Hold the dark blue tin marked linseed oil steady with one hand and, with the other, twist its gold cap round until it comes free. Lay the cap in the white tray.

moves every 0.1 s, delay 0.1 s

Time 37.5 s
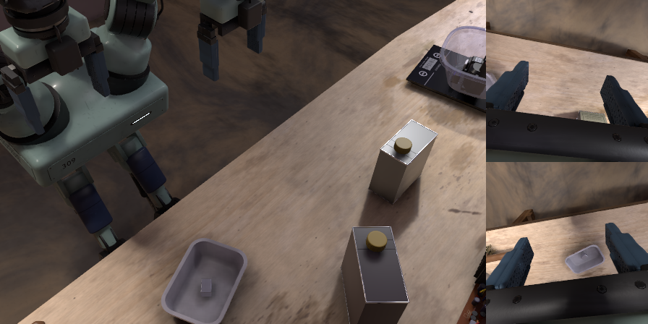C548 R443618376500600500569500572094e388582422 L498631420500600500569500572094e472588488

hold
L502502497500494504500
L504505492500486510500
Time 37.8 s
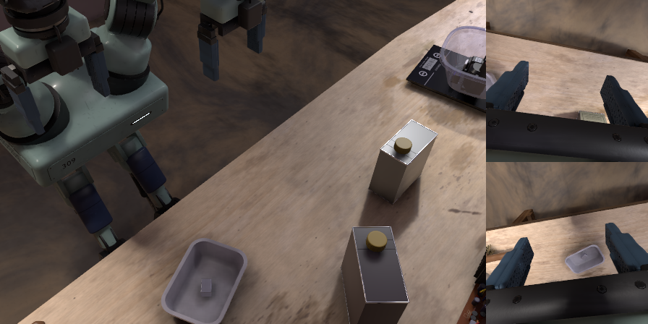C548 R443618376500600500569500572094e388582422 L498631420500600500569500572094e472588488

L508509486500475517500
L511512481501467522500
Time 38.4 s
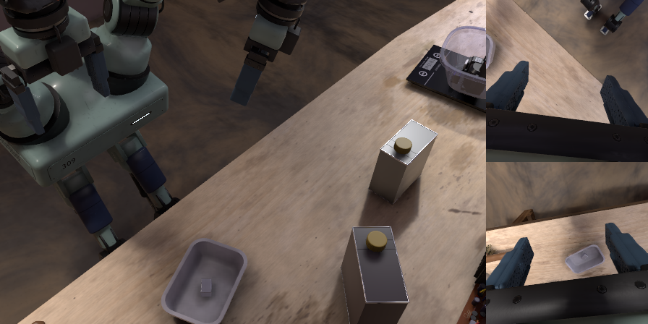C548 R443618376500600500569500572094e388582422 L503636410463593490514516598094e481598475

L516511473499459527500
L518512471498459527500
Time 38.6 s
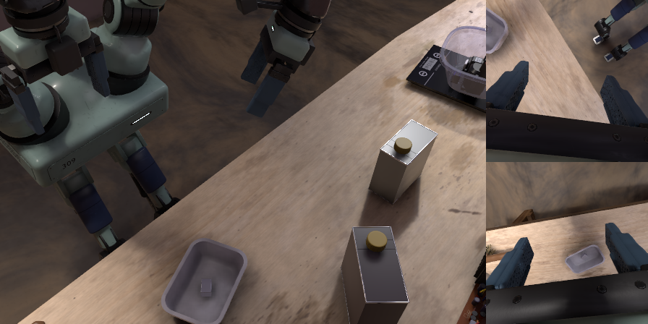C548 R443618376500600500569500572094e388582422 L506638405452585479485516598094e485602473

L522513467494459526500
L526515464490458524500
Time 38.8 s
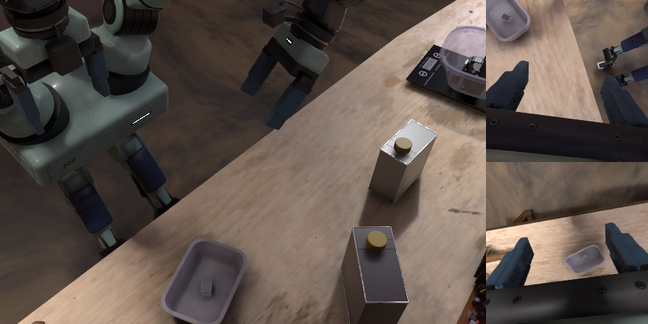C548 R443618376500600500569500572094e388582422 L510641398445573460452511587094e490607474

L530516460486458520500
L534518457482458517500
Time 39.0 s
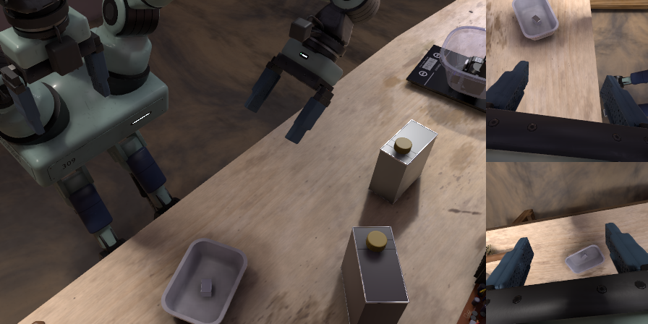C548 R443618376500600500569500572094e388582422 L514643393447565446434509575094e491607476

L538519454479458514500
L542520454476458511500
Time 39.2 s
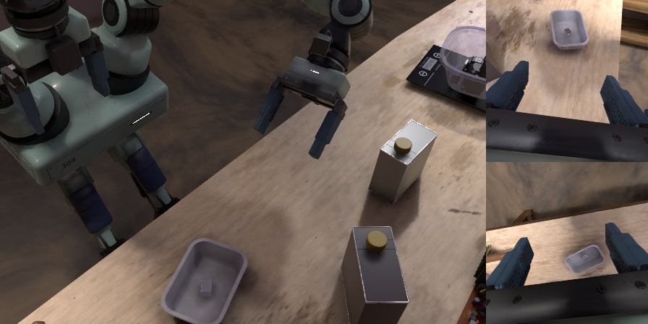C548 R443618376500600500569500572094e388582422 L521647385457552426416508554094e493606479

L541519458477461508500
L537518465481465506500
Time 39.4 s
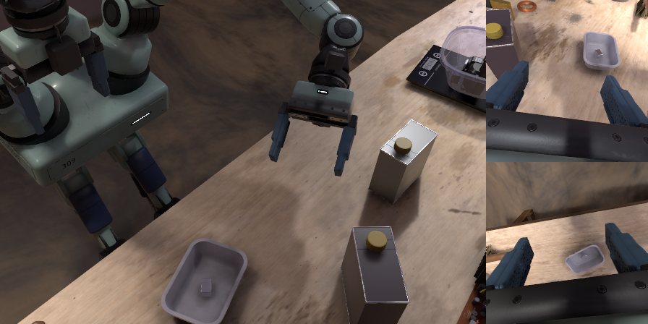C548 R443618376500600500569500572094e388582422 L528650376475537410405508529094e494606482

L532516470483470505500e520523504
L527514474485473504500e522528503
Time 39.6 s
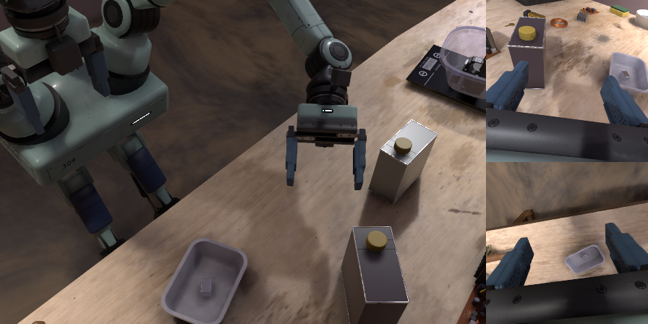C548 R443618376500600500569500572094e388582422 L535653370494526403400506508094e496609482

L524513478487477503500
L517510484491483502500
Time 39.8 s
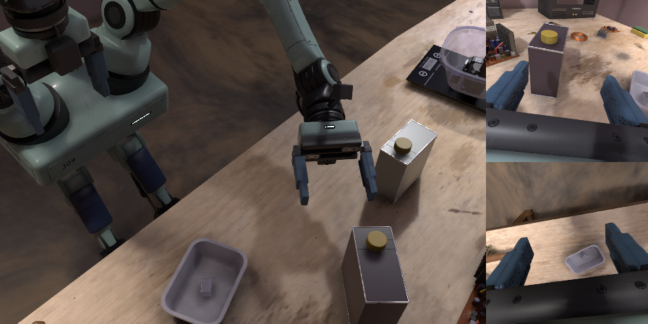C548 R443618376500600500569500572094e388582422 L540656365510516402400502490094e501614483

L509505491495490501500
L502501496
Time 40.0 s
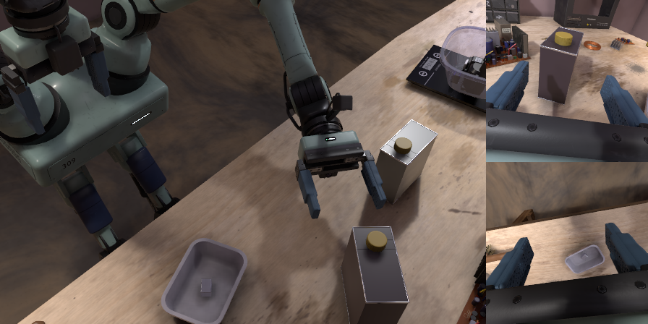C548 R443618376500600500569500572094e388582422 L544658363519511403402500480094e503618481

hold
hold
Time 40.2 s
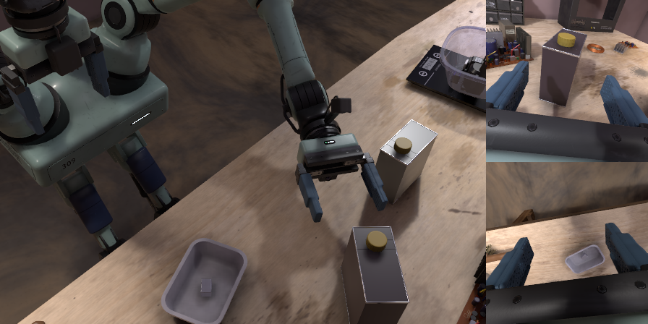C548 R443618376500600500569500572094e388582422 L544658362521510403402500478094e503619480

hold
hold
L504506489
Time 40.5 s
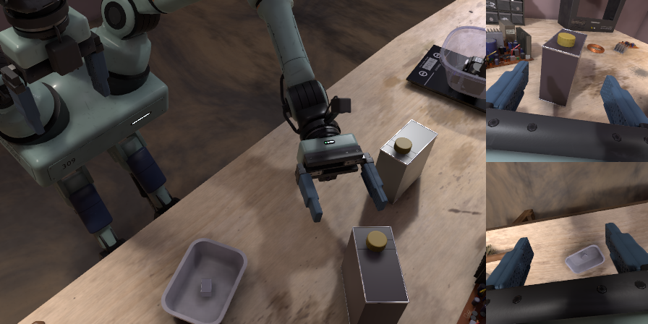C548 R443618376500600500569500572094e388582422 L544658362521510403402500478094e503618480

L509513478
L512518466
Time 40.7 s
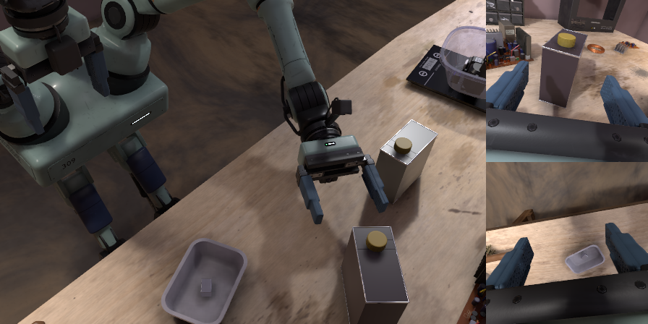C548 R443618377500600500569500572094e388582422 L545659360521510403402500479094e503619479

L513517463
L512515462
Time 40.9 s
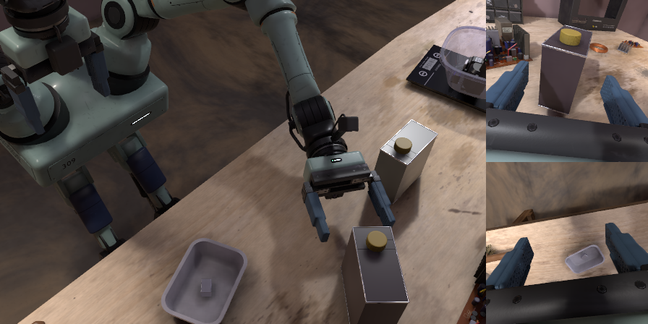C548 R443618376500600500569500572094e388582422 L547663352521510403402500479094e504629471

L510513463
L508511466
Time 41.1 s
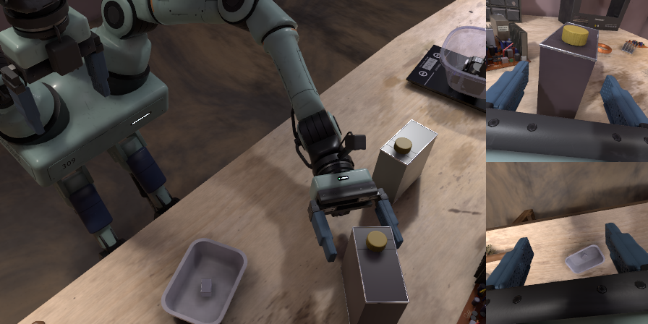C548 R443618376500600500569500572094e388582422 L549665347521510403402500479094e504632468

L507509471
L504505481
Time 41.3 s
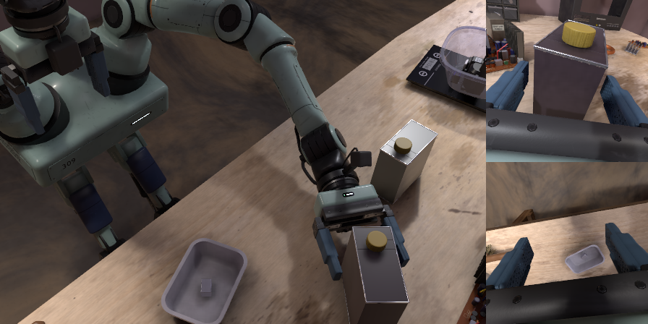C548 R443618376500600500569500572094e388582422 L550667341521510403402500479094e502639462

hold
hold
